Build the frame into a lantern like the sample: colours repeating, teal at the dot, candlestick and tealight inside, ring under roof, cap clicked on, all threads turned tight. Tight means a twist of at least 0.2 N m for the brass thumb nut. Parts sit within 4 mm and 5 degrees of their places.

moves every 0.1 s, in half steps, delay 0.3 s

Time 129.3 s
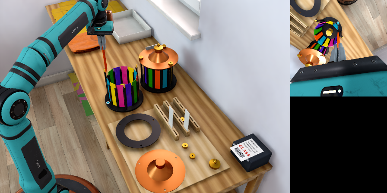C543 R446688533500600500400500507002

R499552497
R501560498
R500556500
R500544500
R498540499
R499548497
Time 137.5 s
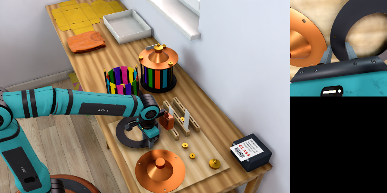C543 R496764453499600500446499584041

R497394501
R495366504
R496350511
R491348525
R484354544
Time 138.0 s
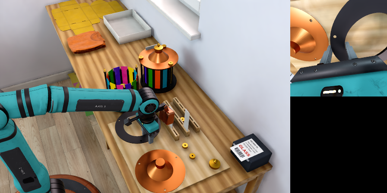C543 R496750453501600500446500584041

R475368568
R466384591501498503500
R460406613
R456428629502498501500
R453446639
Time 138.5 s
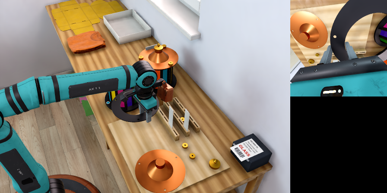C543 R493723463501600500446501584041

R451458642
R449468646
R448476648
R452494641
R455516626
